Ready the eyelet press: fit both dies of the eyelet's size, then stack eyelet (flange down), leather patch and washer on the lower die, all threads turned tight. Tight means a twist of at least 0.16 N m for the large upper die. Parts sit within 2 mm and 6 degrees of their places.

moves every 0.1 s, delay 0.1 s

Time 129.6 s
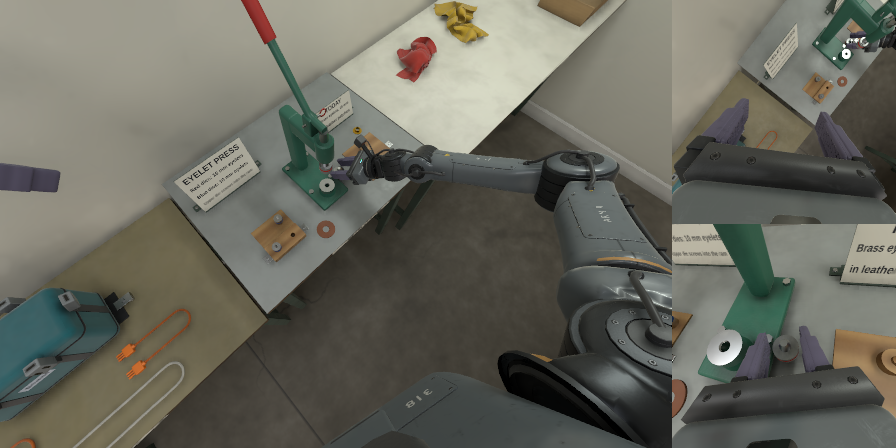C569 R498683370427559534543500590036e604603310 L395577298513590540595499470094e388526196

hold
hold
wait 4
R500492500
R500484499
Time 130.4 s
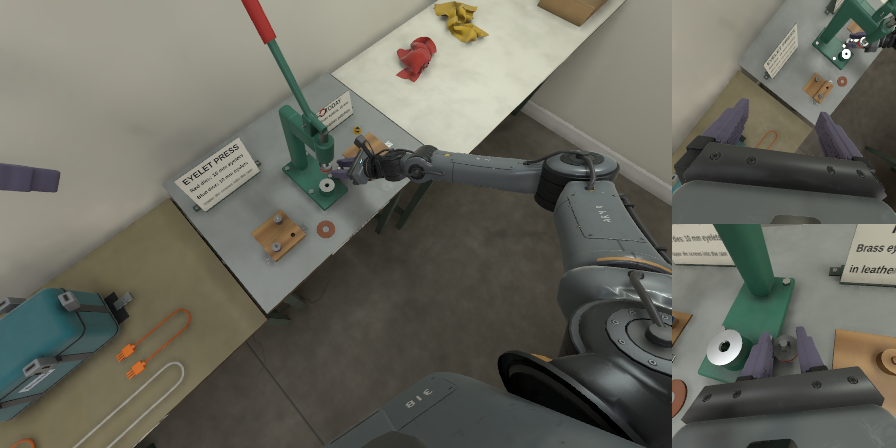C569 R498683370427559534543500590035e604603310 L395577298513590540595499470094e388526196

R500479496
R501481490500501500500
R503484478500503500500
R505487467500504501500
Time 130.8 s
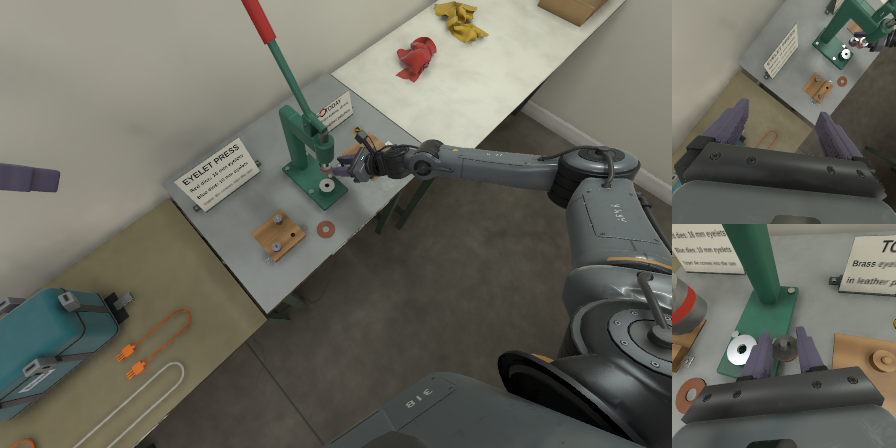C569 R499674365428559536545500589035e610599309 L395576298513590540595499470094e388526196

R506489461500504500500
R506488461500504500500
R504490469500503500500
R503493479500502500500
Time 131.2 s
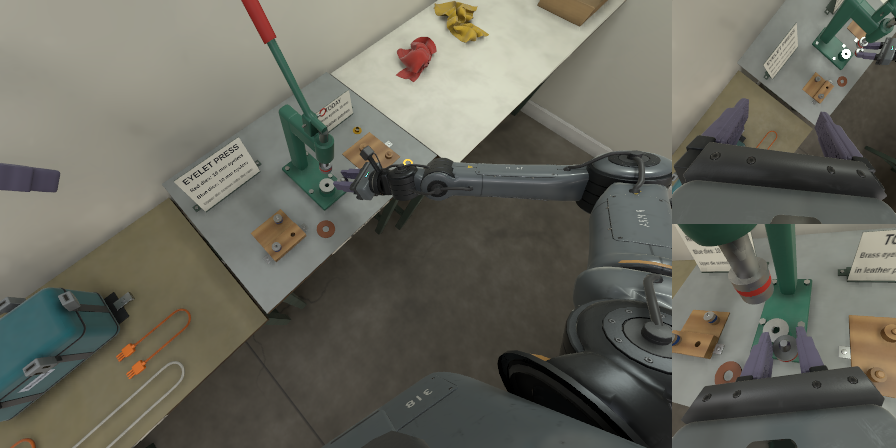C569 R501669350430559540549500587035e616597305 L395577298514590540595499470094e388526196

R501497490
hold
hold
R500499500
hold
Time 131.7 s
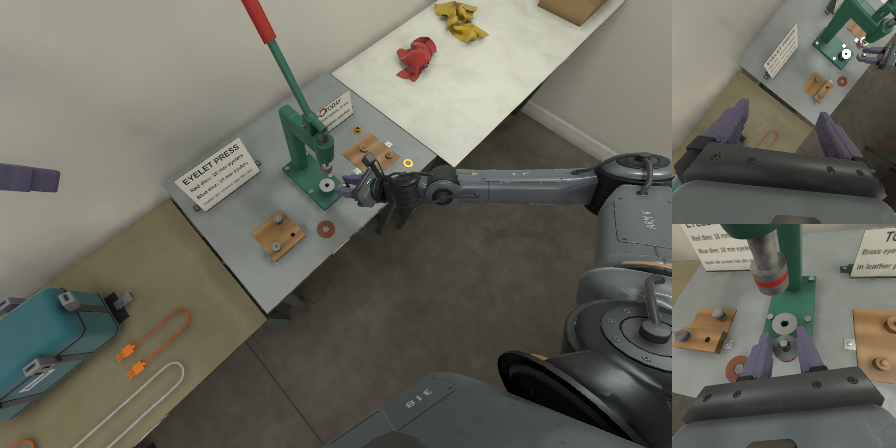C569 R502668346431559541550500586035e619596304 L395577298513590540595499470094e388526196

hold
hold
R491500505
R482499511
R474498515e478508513
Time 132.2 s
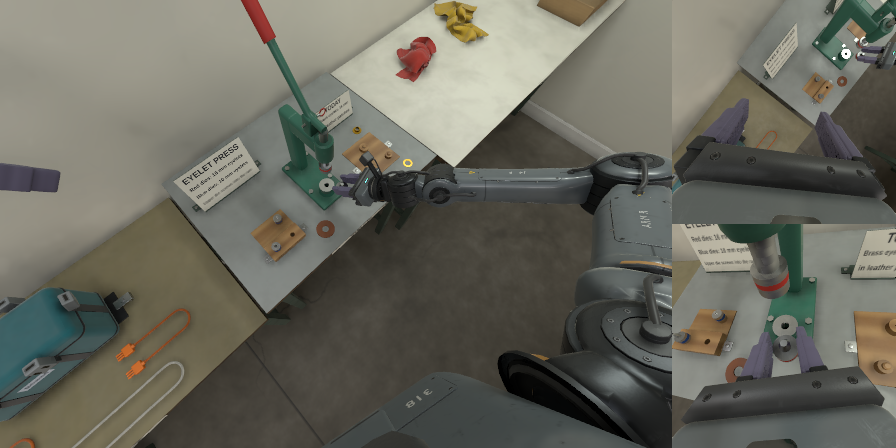C570 R498668348430559541550500586035e616598305 L395577298513590540595499470094e388526196

R472499516e475508514
R479503512e480507510
R489506507
R497505502
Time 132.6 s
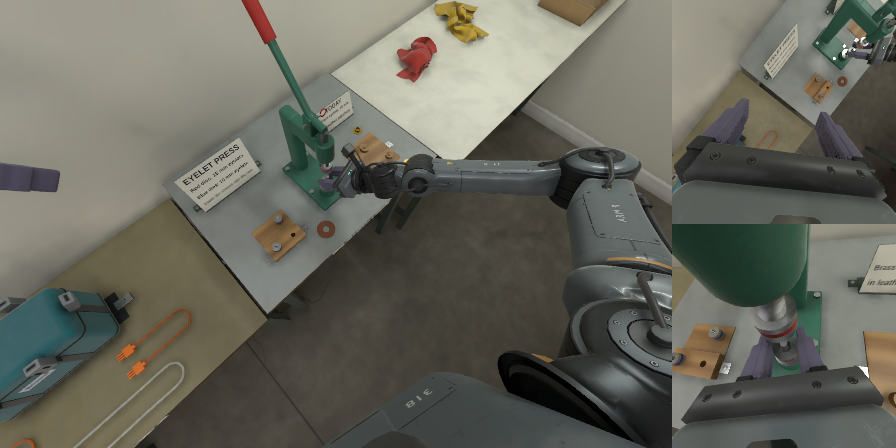C569 R489669353430559541550500586035e608600309 L395576298513590540595499470094e388526196

hold
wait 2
R500500501
R500502501
R500504500
